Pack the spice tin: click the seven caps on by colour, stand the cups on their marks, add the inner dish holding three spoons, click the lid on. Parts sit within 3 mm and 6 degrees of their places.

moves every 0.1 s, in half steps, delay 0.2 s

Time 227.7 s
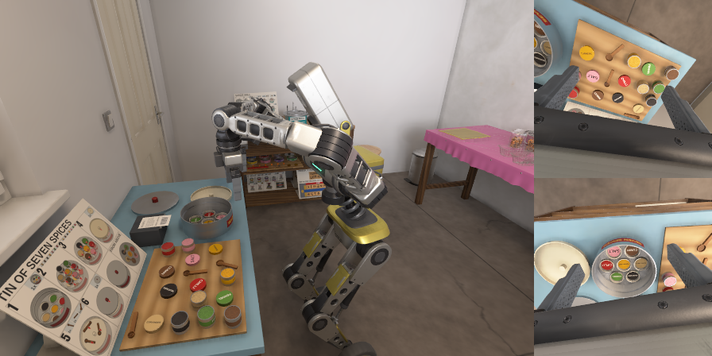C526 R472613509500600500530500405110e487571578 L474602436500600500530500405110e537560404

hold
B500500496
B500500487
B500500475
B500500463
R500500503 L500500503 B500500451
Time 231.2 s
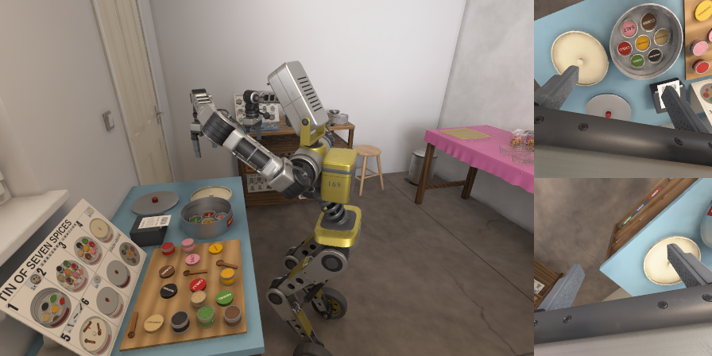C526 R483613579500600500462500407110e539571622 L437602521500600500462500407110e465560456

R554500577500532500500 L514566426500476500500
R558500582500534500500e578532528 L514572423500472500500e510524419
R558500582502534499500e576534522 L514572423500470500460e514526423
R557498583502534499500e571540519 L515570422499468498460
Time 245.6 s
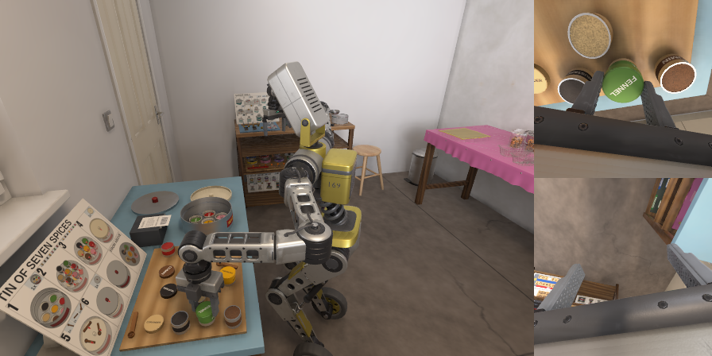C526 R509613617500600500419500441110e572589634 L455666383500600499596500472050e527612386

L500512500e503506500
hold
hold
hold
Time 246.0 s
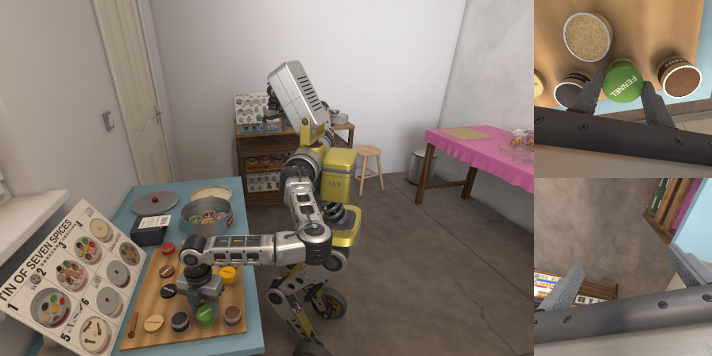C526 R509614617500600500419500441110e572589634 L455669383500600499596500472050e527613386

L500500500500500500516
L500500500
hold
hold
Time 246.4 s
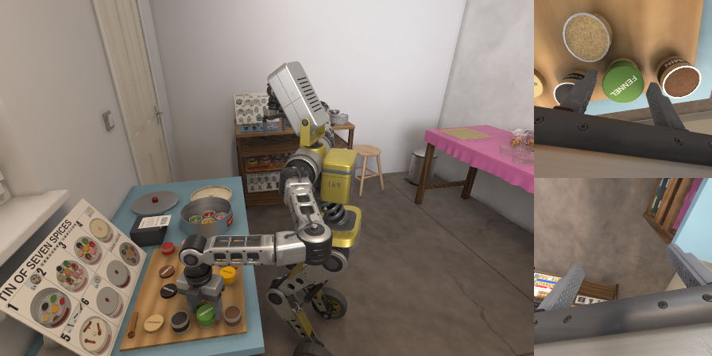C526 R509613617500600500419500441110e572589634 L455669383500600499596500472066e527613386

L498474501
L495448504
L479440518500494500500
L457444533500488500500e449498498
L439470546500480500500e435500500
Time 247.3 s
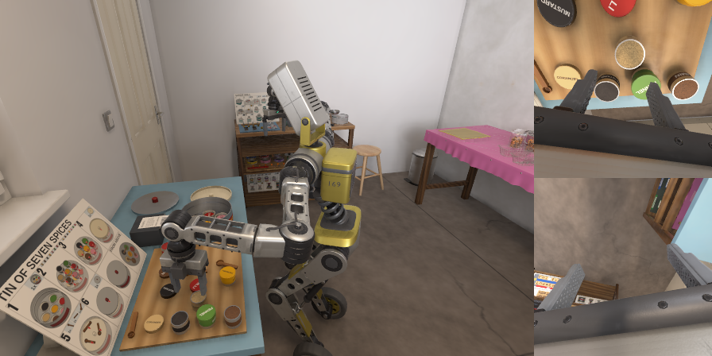C526 R509614617500600500419500441110e572589634 L440657394500600499599500489066e509611386

L425514557501474502500
L438510547501480502500
L455506533498488501500
L477504516
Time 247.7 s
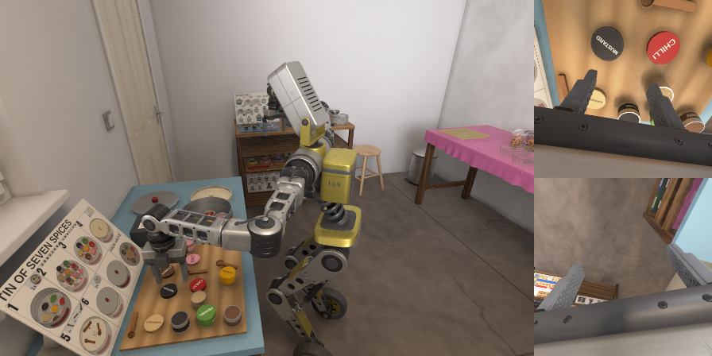C526 R509613617500600500419500441110e572589634 L424660407501600500599499510066e492609391

L494502505
L500500500501500502500
hold
L500504500
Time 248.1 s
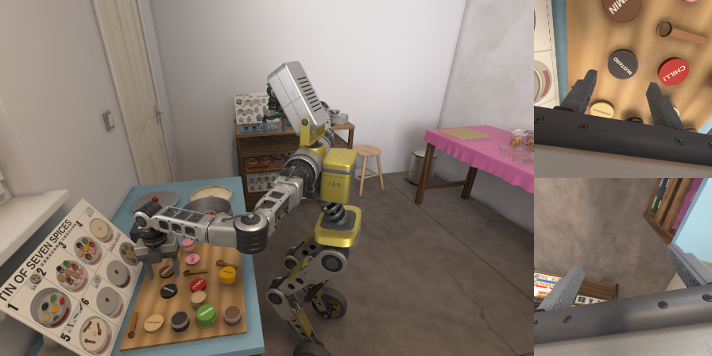C526 R509613617500600500419500441110e572589634 L419660410500600499599500514066e489609392

L500520500
L502542499502500499500
L502560499
L500566500
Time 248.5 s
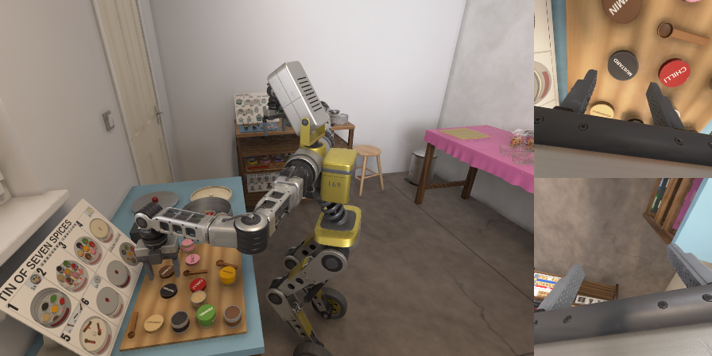C526 R509613617500600500419500441110e572589634 L419662410500600500599500514066e489609392

L500550500
L500528500
L500512500
hold
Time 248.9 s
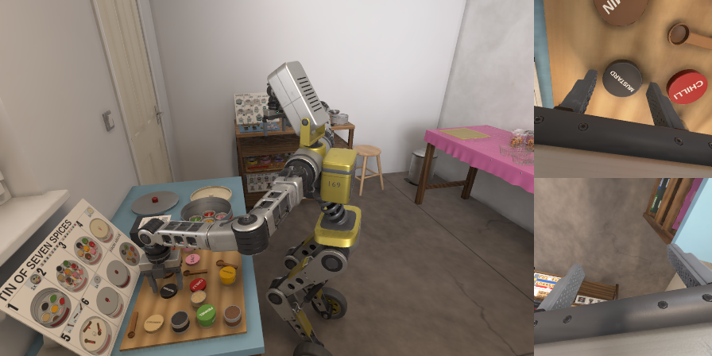C526 R509613617500600500419500441110e572589634 L419675410501600500599499514066e489610393

hold
L500498500500500500468
hold
hold
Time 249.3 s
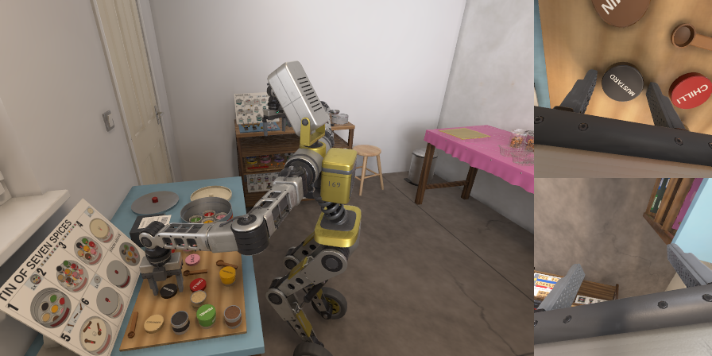C526 R509613617500600500419500441110e572589634 L419676410501600500599499514063e488610393

hold
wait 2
L507478489500492500500
L513456476500482500500
L525454461500472500500
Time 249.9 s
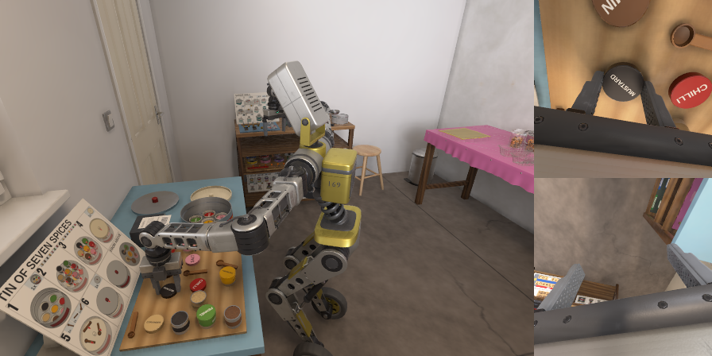C526 R509613617500600500419500441110e572589634 L419676410501600500599499514050e488610393

L530462451500466500500
L530468449500464500500
Re500500500 L530470451500464500500e535506489
L530474451500466500500
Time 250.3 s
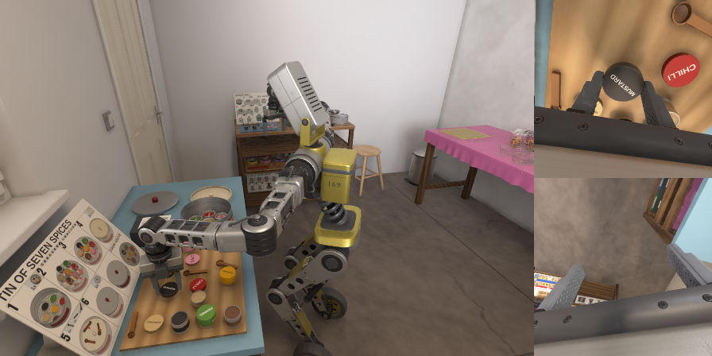C526 R509613617500600500419500441110e572589634 L424667402500600500595500533050e495609390

L530474451500466500500
L533472446499464498500
L533470443499466498500
L530472449500472500500
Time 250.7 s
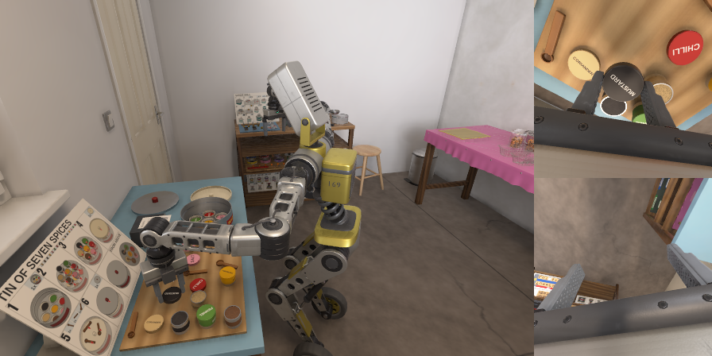C526 R509613617500600500419500441110e572589634 L432660390500600501580500560050e505610387

L525476458500480500500
L515486474500490500500
hold
hold
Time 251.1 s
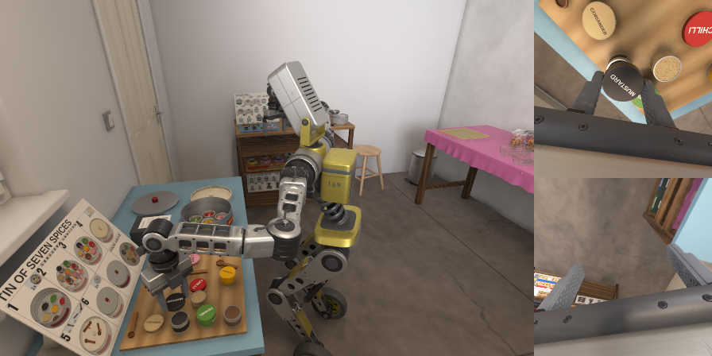C526 R509613617500600500419500441110e572589634 L437655380500600500568500573050e509610386

hold
L500526500499500498500
L500552500
L501556502
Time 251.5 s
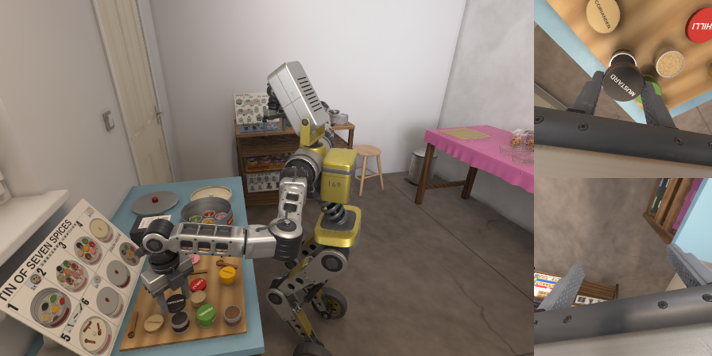C526 R509613617500600500419500441110e572589634 L438655379500600500567500574050e509610386

Re500500500 L501546502e503508500
L500534500
L499524498
L500520500
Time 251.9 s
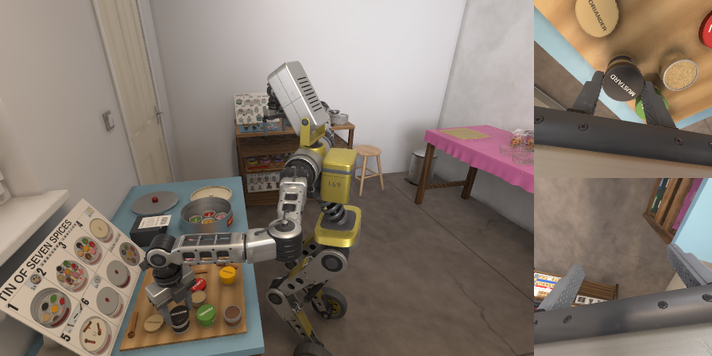C526 R509613617500600500419500441110e572589634 L438667379500600500567500574050e510611386

L500520500
L500524500
L500530500
L502530499
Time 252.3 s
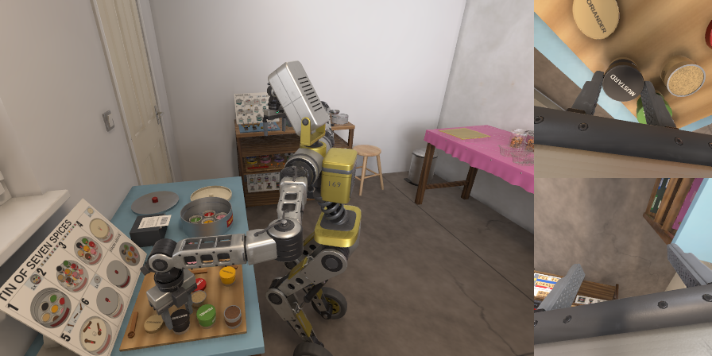C526 R509613617500600500419500441110e572589634 L438669379500600500567500574050e510610386

hold
L503528500
hold
L502522499
L502502499
L502482499
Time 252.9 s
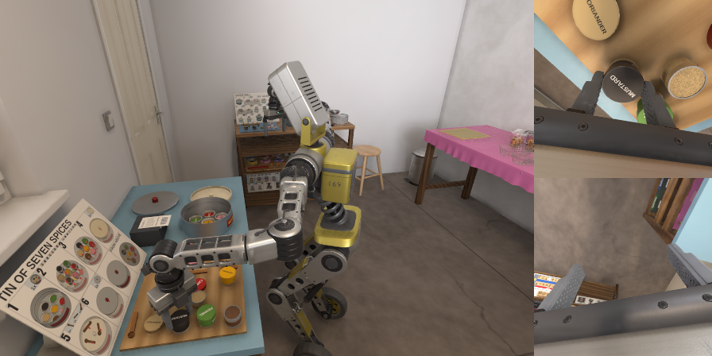C526 R510614617500600500419500441110e572589634 L438669379499600500567501574050e510610386

L501478502
L501486502
hold
hold
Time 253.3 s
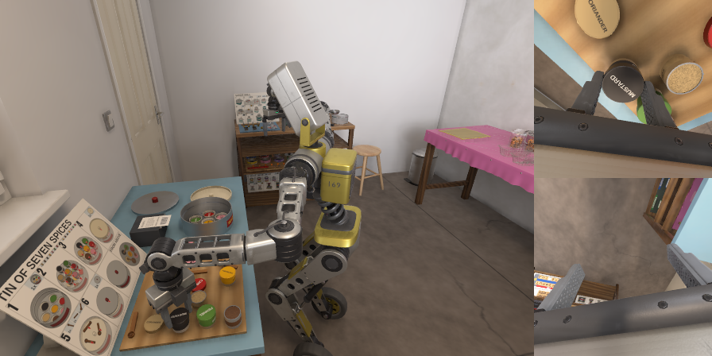C526 R509613617500600500419500441110e572589634 L438667379500600500567500574050e510610386

hold
hold
L500510500
L500520500
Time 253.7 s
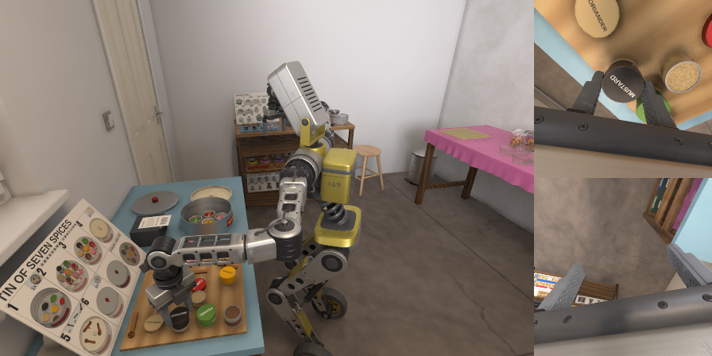C526 R509613617500600500419500441110e572589634 L438667379500600500567500574050e510610386

L500516500
hold
hold
L500502500500500500516
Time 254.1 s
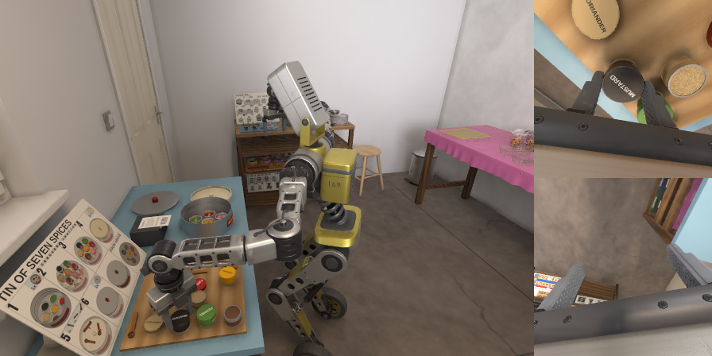C526 R509613617500600500419500441110e572589634 L438669379500600500567500574050e510610386

hold
hold
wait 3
L497466503
L487436503500498500500
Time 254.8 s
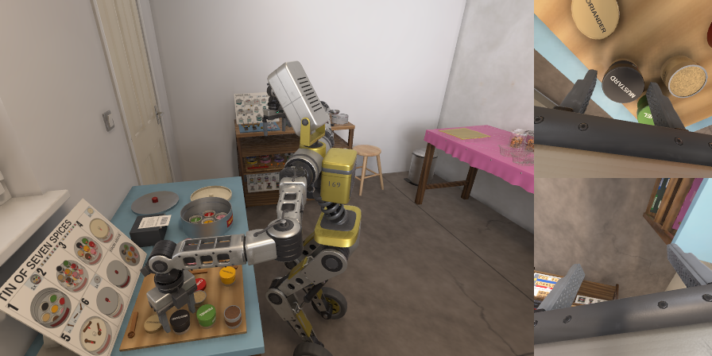C526 R509613617500600500419500441110e572589634 L438670379500600500567500574066e510610386

L451446507500494500500
L417474510499490498500
L412498511499492498500
L428508508500494500500
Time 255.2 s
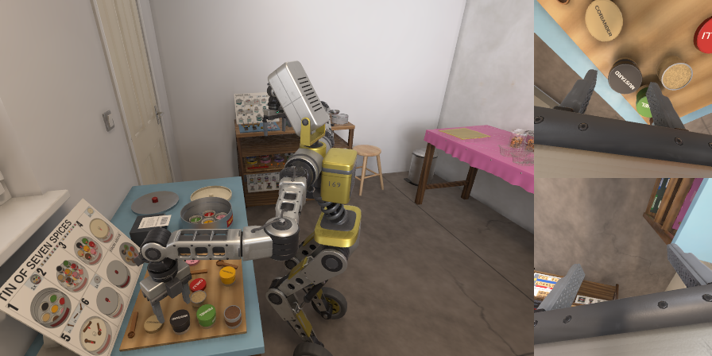C526 R509613617500600500419500441110e572589634 L431659380500600500565500576066e499609389

L459508504
hold
hold
hold
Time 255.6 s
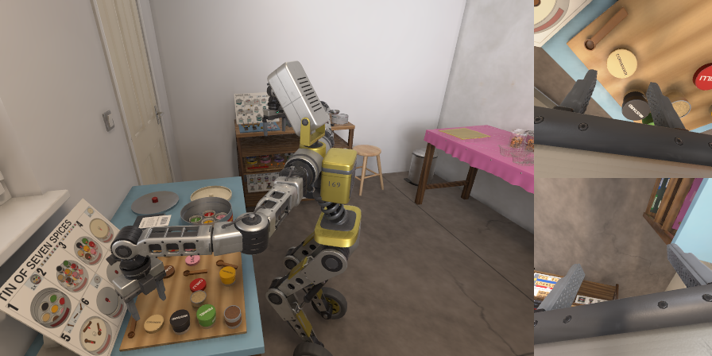C526 R509613617500600500419500441110e572589634 L418660381501600500562499578066e489609392

L500500500
hold
L500510500
L499532498498500501500
L499552498
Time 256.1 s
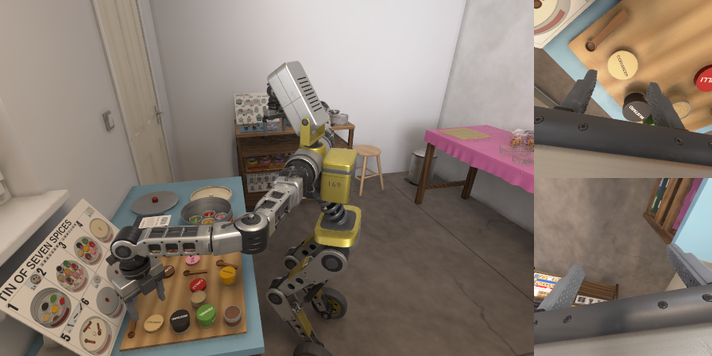C526 R509613617500600500419500441110e572589634 L418660381501600500562500578066e489609392

L500564500
L500558500501500502500
L502540499
L500520500
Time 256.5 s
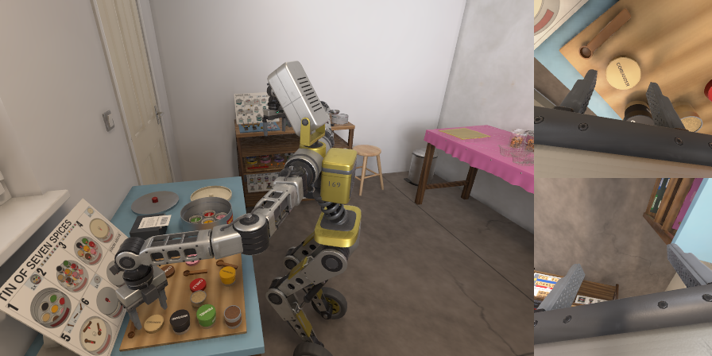C526 R509613617500600500419500441110e572589634 L418672381500600499562500578066e489610393

hold
L500500500
L500498500500500500468
hold
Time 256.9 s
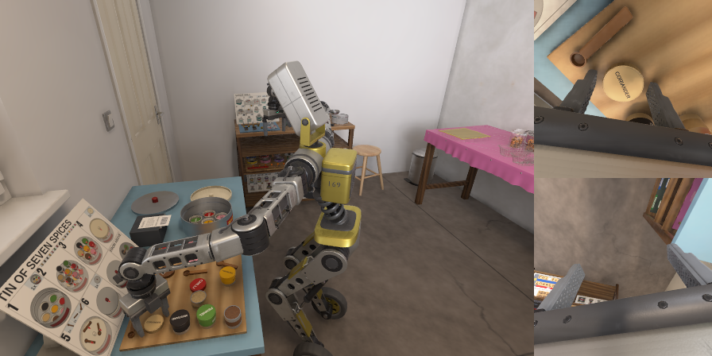C526 R509613617500600500419500441110e572589634 L418676381500600500562500578066e489610393

L500500500
hold
hold
hold
L505476503500498500500
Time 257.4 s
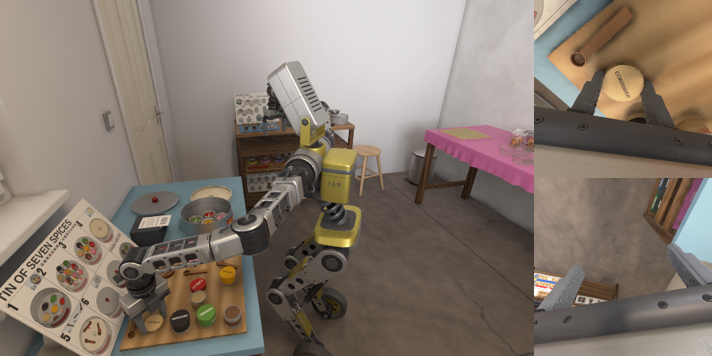C526 R509613617500600500419500441110e572589634 L418676381500600500562500578050e489610393

L514450507
L527430514500498500500
Re500498500 L539424522500496500500e544500484
L556434529500494500500
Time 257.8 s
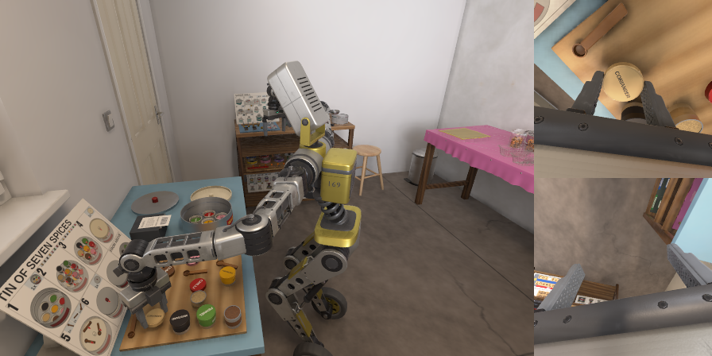C526 R509613617500600500419500441110e572589634 L421667383499600500561501579050e493609391

L568450537502494499500
L579468541500494497500
L580484542
L568494537502498499500
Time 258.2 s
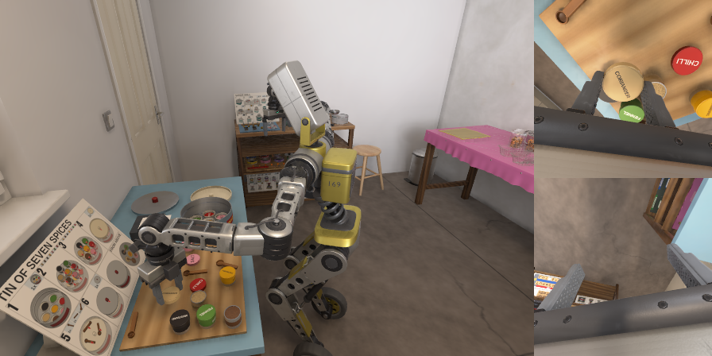C526 R509613617500600500419500441110e572589634 L435655390499600499557501582050e507610387

L550498528
L528502515502498499500
L509502505
hold
